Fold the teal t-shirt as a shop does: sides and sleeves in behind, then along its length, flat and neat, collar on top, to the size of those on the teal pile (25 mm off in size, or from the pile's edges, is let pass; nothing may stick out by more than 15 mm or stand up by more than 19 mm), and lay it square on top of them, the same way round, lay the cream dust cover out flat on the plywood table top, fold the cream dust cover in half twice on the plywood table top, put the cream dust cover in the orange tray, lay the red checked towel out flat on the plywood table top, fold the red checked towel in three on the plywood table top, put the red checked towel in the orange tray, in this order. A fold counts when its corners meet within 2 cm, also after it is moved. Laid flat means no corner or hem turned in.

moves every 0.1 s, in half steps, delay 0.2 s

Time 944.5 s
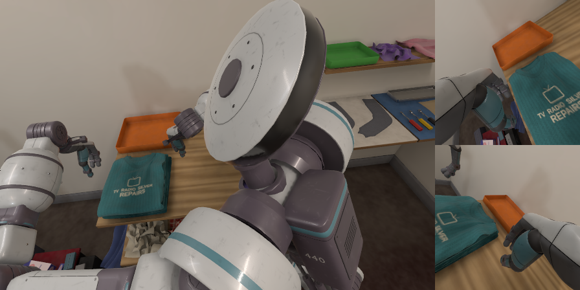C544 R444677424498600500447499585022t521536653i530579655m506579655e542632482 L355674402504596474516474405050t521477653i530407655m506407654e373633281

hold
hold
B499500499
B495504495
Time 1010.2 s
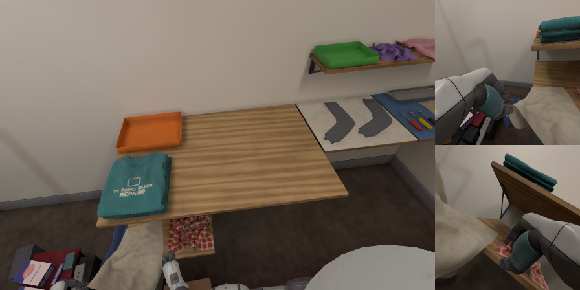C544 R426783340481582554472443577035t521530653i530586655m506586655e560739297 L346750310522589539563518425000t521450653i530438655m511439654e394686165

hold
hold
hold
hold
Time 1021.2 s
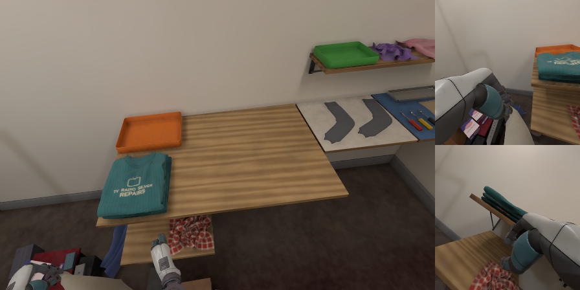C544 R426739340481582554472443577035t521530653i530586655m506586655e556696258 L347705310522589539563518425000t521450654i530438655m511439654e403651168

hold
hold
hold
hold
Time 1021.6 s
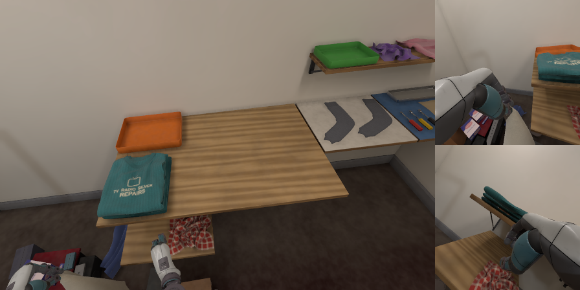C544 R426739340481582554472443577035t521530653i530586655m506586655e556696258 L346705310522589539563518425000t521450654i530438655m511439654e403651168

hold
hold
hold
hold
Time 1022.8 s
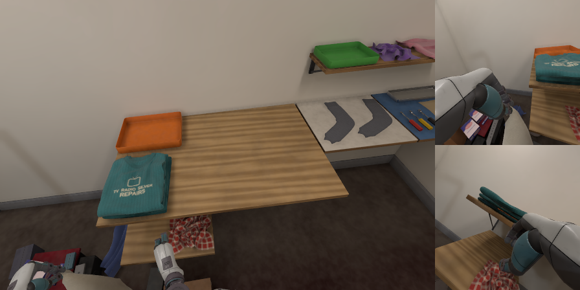C544 R430736339477583551475444579048t521524653i530592655m506593655e563697262 L351700311520590539563518425000t521450654i530438655m511439654e403650165

R551476489490502515500 L558454509496500505500
R550476488491502517500 L558452509496500505500
R551474489491502517500 L557450507496500505500
R554478490490502515500e562506488 L557452507495500503500
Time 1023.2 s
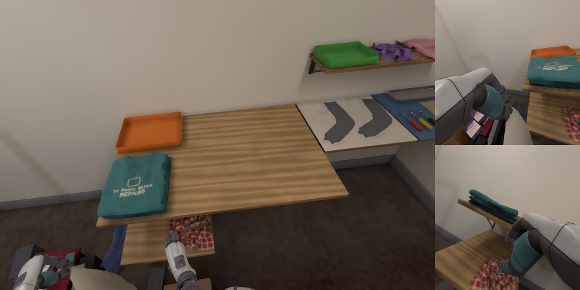C544 R440731336468583546482447583049t521523653i530593655m506593655e576700262 L362691312516592536563518425000t521450654i530438655m511439654e404649163

R552476491490502515500e567502508 L558454509495498503500
R551478489491502517500e570498523 L556454510496498505500
R551478489489502518500e568498515 L558454509494500506500
R551478489488500516500e563498494 L558454509494500506500
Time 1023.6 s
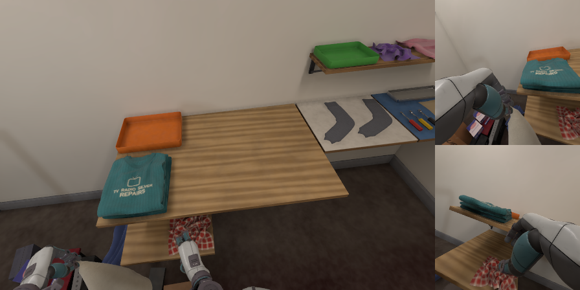C544 R451726334459582541489451587049t521523653i530593655m506593655e589700263 L374682314513593534564518425000t521451654i530438655m511439654e404650163

R551478489490500515500e556500469 L558454509496500505500
R551476489491502517500e553500463 L558452509496500505500
R551478489491502517500 L555452508496500505500
R550476490491502517500 L558454509495498503500
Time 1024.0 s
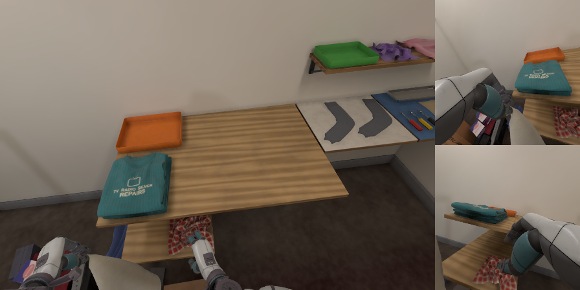C544 R461722332450579535495457590049t521523653i530593655m506593655e602700259 L385672315509595531563518425000t521451654i530439655m511439654e403650166

R552476491490502515500 L556454510496498505500
R551478489490502515500 L558454509494500506500
R551478489490502515500 L555454508494500506500
R551478489491502517500e558486486 L556452510496500505500
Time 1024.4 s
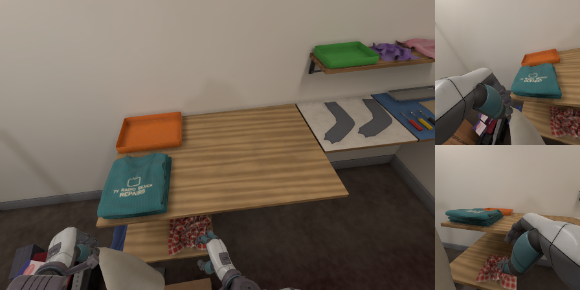C544 R471717329442575531501463593049t521523653i530593655m506594655e613699255 L397663317505596528563518425000t520451654i530439655m511439654e403651172

R551478489491502517500 L558454509495500503500
R551478489491502517500 L558454509496498505500
R551478489488500516500 L558454509494498506500
R551478489488500516500 L557454507494500506500
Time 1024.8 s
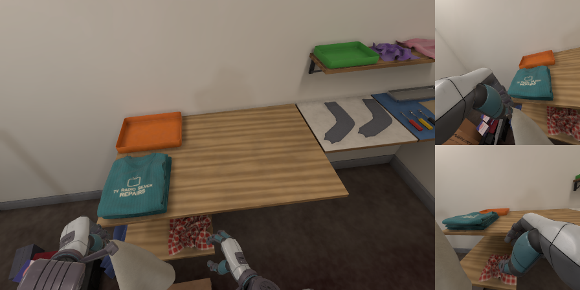C544 R481712327434570527507470595049t521523653i530593655m506594655e625696251 L408653319502597525563518425000t520451654i530439655m511439654e402652181

R550478490491502517500 L556452510496500505500
R550480488491502517500e558478481 L555456508495498503500
R550478488491502517500 L555454508493498504500
R551478489490502515500 L556452510494500506500
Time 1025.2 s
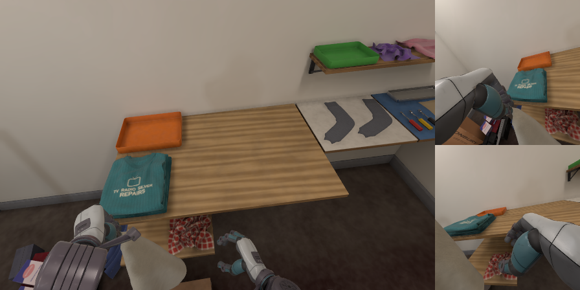C544 R491707325427564523510478597049t521523653i530593655m506593655e637692247 L420644320499597522563518425000t520451654i530439655m511439654e402653193

R550478490488502516500 L559452511496500505500e500486578
R551478489489500518500 L558456509496498505500
R551478489491500517500 L555454508494498506500
R550480488491502517500 L555456508494500506500
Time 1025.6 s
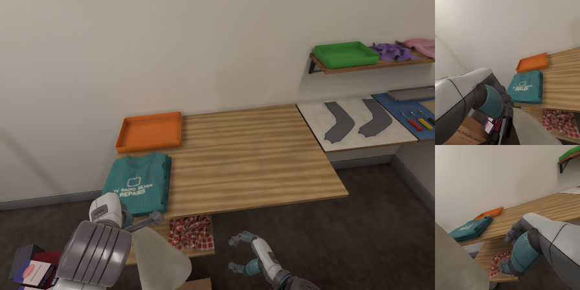C544 R502702323420557519514486598049t521523653i530593655m506594655e648686243 L431635322495598519564518425000t520451654i530439655m511439654e402651209

R549478489491502517500e551466476 L556452510494500506500e502470586
R549480489490502515500e553464480 L558454509e487444579
R545480491490502515500 L553458509496498505500e466412563
R539484492492500514500 L545466507495498503500e454390544
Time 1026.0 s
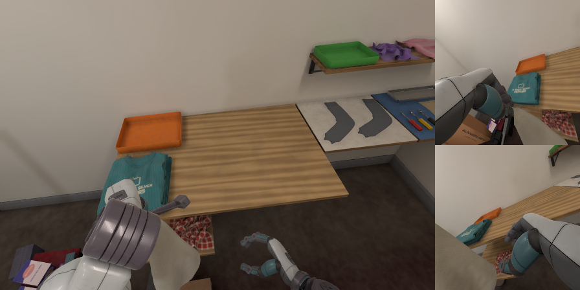C544 R512698320414549517516494599049t521523653i530593655m506594655e659679238 L442625324491598516563518425000t520451654i530439654m511439654e402645226

R528486493494500510500 L531472503497500502500e459396530
R520492495497500506500 L520480503496500500500e469424518
R511496499 L510492501e485460511
hold
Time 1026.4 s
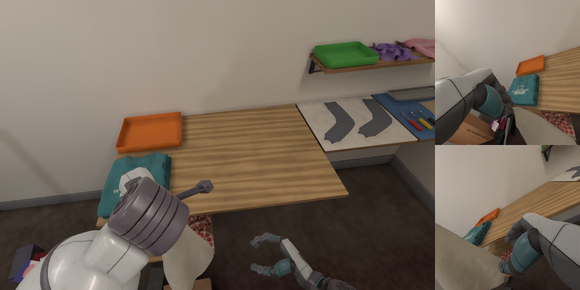C544 R518695319411543515517500599049t521523653i530593655m506594655e665674234 L450620324488598514563518425000t520451654i530439654m511439654e394626233

hold
hold
hold
hold
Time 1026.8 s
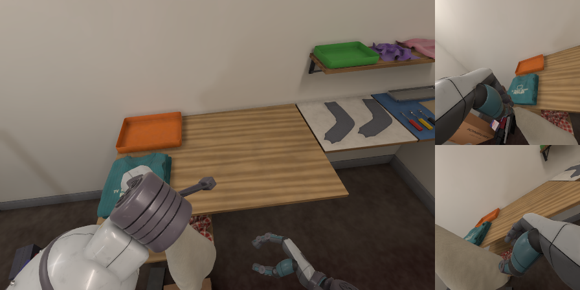C544 R519695319411542515517500599049t521523653i530593655m506594655e666673234 L450619325489599513563517425000t520451654i530439654m511439654e393624233

hold
hold
hold
hold
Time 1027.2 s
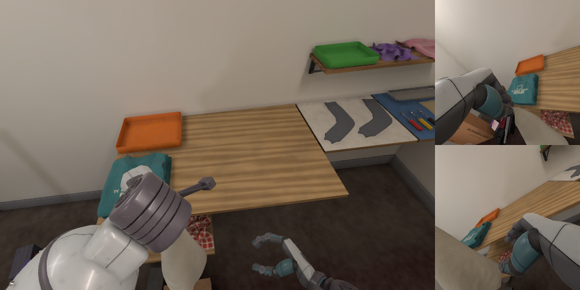C544 R519695319411542515517500599049t521523653i530593655m506594655e666673234 L450619325489599513563517425000t520451654i530439654m511439654e393624233

hold
hold
hold
hold
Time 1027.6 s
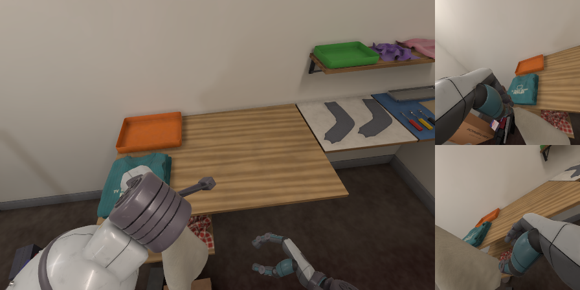C544 R519695319411542515517500599049t521523653i530593655m506594655e666673234 L450619325489599513563517425000t520451654i530439654m511439654e393624233

hold
hold
hold
hold
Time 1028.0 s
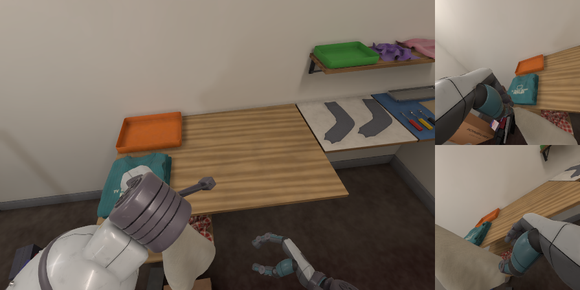C544 R519695319411542515517500599049t521523653i530593655m506594655e666673234 L450619325489599513563517425000t520451654i530439654m511439654e393624233

hold
hold
hold
hold
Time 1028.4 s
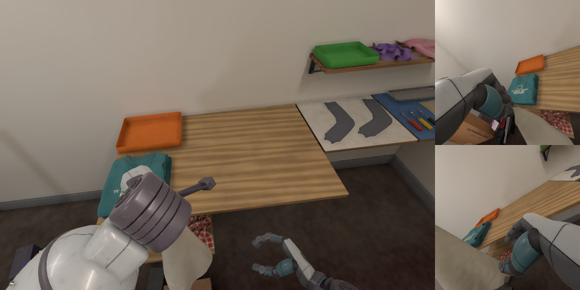C544 R519695319411542515517500599049t521523653i530593655m506594655e666673234 L450619325489599513563517425000t520451654i530439654m511439654e393624233

hold
hold
hold
hold
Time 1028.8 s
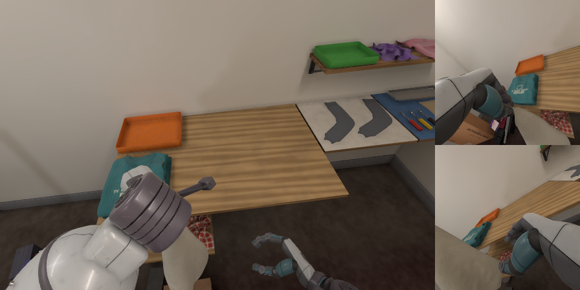C544 R519695319411542515517500599049t521523653i530593655m506594655e666673234 L450619325489599513563517425000t520451654i530439654m511439654e393624233

hold
hold
hold
hold
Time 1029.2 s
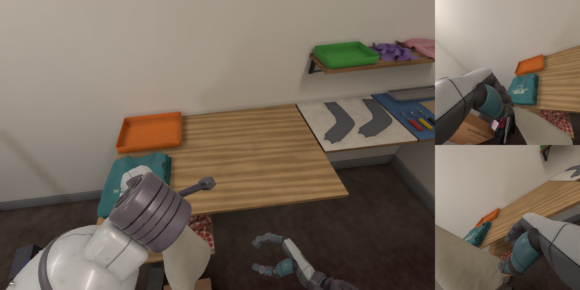C544 R519695319411542515517500599049t521523653i530593655m506594655e666673234 L450619325489599513563517425000t520451654i530439654m511439654e393624233

hold
hold
hold
hold
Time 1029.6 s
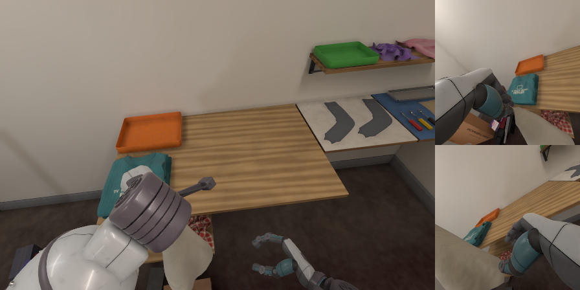C544 R519695319411542515517500599049t521523653i530593655m506594655e666673234 L450619325489599513563517425000t520451654i530439654m511439654e393624233

hold
hold
hold
hold
